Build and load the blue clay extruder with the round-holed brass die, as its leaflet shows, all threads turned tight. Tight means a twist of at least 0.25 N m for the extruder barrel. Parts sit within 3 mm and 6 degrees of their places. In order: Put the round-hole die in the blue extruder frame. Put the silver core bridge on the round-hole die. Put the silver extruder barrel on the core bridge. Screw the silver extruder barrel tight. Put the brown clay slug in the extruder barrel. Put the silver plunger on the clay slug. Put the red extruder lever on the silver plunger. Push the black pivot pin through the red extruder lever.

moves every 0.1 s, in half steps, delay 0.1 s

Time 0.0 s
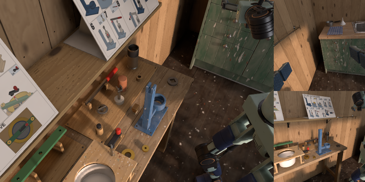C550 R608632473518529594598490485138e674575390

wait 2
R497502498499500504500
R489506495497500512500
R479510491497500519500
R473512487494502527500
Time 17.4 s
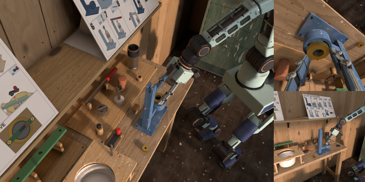C550 R535723428453586482537500407054e638618469

R500512500500500500520
hold
hold
hold
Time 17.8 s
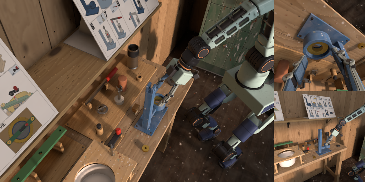C550 R534725428453586482537500407075e638619469

hold
hold
R503478502
R499458504499498502500
R464452508498494503500
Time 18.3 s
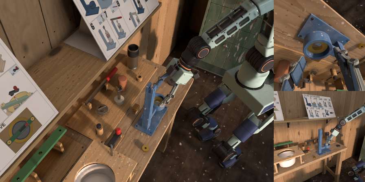C550 R535722428452586481537500407074e640618470

R424462508498490503460
R398474503497486505460
R392480497496486507460
R391488484495488508463
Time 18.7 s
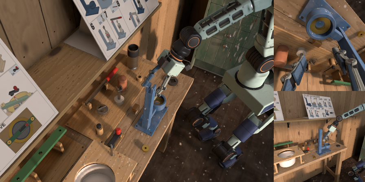C550 R519714429452584476545500411058e628621469

R393498471495488508500
R405514452497490508500
R414528444497492508500
R420548458498494506500
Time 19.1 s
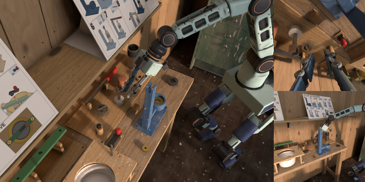C550 R497715422451581470552499414027e609631465

R421564487497496505500
R429570518497496505500
R441564540
R458546542
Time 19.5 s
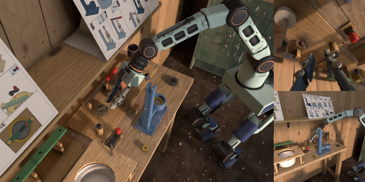C550 R481728421450580467555500416027e594642467

R472534532
R486516515
hold
R500500500
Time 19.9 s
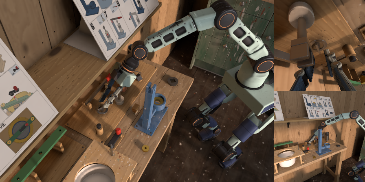C550 R475734426449579466555500417027e590646470

hold
R500504500
R495516497
R491528492500498500500
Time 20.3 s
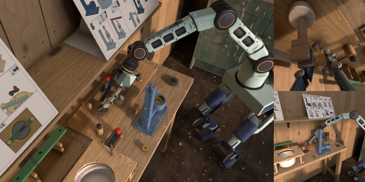C550 R475735426449579466555500416027e589647470

R488530490
R490522493
R495514497
hold
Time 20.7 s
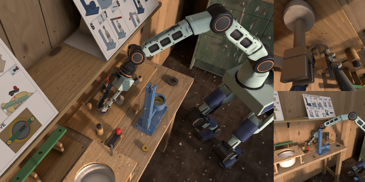C550 R473740425450579466556500417027e587650469

hold
R500500500500500500473
hold
hold
